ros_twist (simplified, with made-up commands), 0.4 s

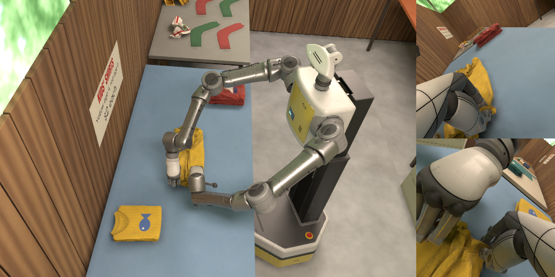R 709 3 18, -2 -6 -100, 19 98 -7, 0, tips 19 53 130, 26 64 137, 5 60 135, -11 54 132. L 598 20 14, -3 -16 -99, 19 97 -16, 0, tips 20 -54 129, 18 -66 135, 5 -59 132, -12 -61 131. Base. Camera 877 1109 1590, -19 -64 -74, -97 23 4

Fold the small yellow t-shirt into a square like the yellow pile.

right_twist: {linear: {x: 0.000, y: -0.005, z: 0.021}, angular: {x: -0.02, y: -0.01, z: 0.00}}
right_gripper: {position: 0.000}
right_thumb: {thumb_x: 0.000, thumb_y: 0.000, thumb_z: 0.000}
right_index: {index_x: 0.000, index_y: 0.000, index_z: 0.000}
right_middle: {middle_x: 0.000, middle_y: 0.000, middle_z: 0.000}
right_ring: {ring_x: 0.000, ring_y: 0.000, ring_z: 0.000}
left_twist: {linear: {x: 0.002, y: -0.004, z: 0.023}, angular: {x: 0.06, y: -0.01, z: 0.06}}
left_gripper: {position: 0.000}
left_thumb: {thumb_x: 0.000, thumb_y: 0.000, thumb_z: 0.000}
left_index: {index_x: 0.000, index_y: 0.000, index_z: 0.000}
left_middle: {middle_x: 0.000, middle_y: 0.000, middle_z: 0.000}
left_ring: {ring_x: 0.000, ring_y: 0.003, ring_z: 0.000}
cmd_vel: {linear: {x: 0.000, y: 0.000}, angular: {z: 0.000}}
